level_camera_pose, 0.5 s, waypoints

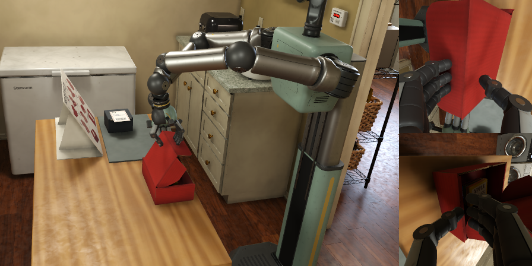R -73 865 1548, 23 65 -72, 22 -76 -61, 3, tips 0 -11 145, 23 10 146, 0 9 147, -23 10 147. L -53 756 1424, 20 98 6, -93 21 -30, 42, tips 0 31 145, 23 -29 146, 0 -29 147, -23 -30 147. Base. Camera 1821, 4 45 89, 100 -9 0
R482716637523565428522424439003t500500500i500500500m500500500r500500500 L487689606520598506407521470042t500500500i500500500m500500500r500500500 B500500500

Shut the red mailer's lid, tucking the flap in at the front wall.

R482717636524565428521424439004 L487689606520598506407521469042t500499500i500501500r500501499
